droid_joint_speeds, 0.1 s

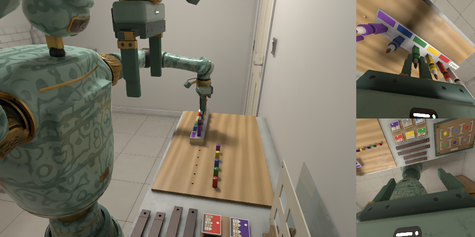R joints 148 36 -96 98 -97 136 -165, 377 -164 478, 0 0 -100, 0 -100 0, 110. L joints 77 85 -74 96 120 -102 63, 417 525 134, 1 -1 -100, -35 94 -1, 18. Torso joints 301. Base. Camera 512 -542 590, -18 88 -43, 98 20 -1

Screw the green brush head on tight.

[0.00, 0.00, 0.00, 0.00, 0.00, 0.00, 0.00, 0.00, -0.13, -0.03, 0.15, -0.02, 0.00, -0.04, -2.10, 0.88, 0.000, 0.000, 0.000, 0.00]
